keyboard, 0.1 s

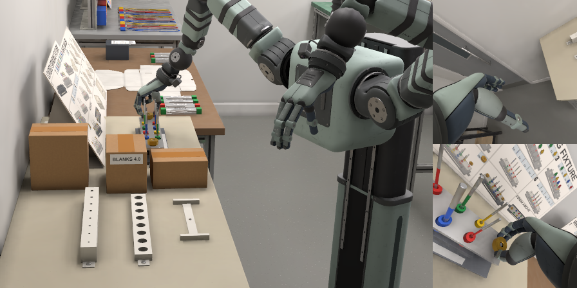R -186 653 2126, 1 100 0, -100 1 5, 21, tips 6 21 104, 21 53 105, 5 55 105, -8 36 47. L 151 387 1172, 0 100 0, 72 -1 69, 81, tips 13 10 103, 18 -89 104, 3 -89 105, -11 -90 102. Base. Camera 718, 1 33 94, 100 -4 0

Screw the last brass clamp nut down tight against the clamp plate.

R> e3 x16
